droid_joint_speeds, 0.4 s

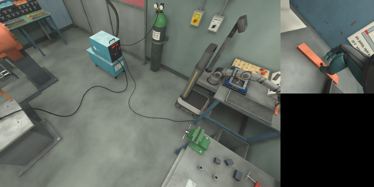R joints 1 56 -23 38 32 50 -21, 713 -69 212, 5 -1 -100, 100 2 5, 28, tips 13 20 104, 17 59 105, 4 61 105. Torso joints 391. Base. Camera -41 -1404 1325, -36 43 -83, 78 63 -2

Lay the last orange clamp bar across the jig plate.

[0.00, 0.00, 0.00, 0.03, 0.00, -0.02, -0.01, 0.56, -0.002, 0.003, 0.000, 0.000, 0.000, 0.000, 0.000, -0.005, 0.000, 0.000, 0.000, 0.000, 0.000]
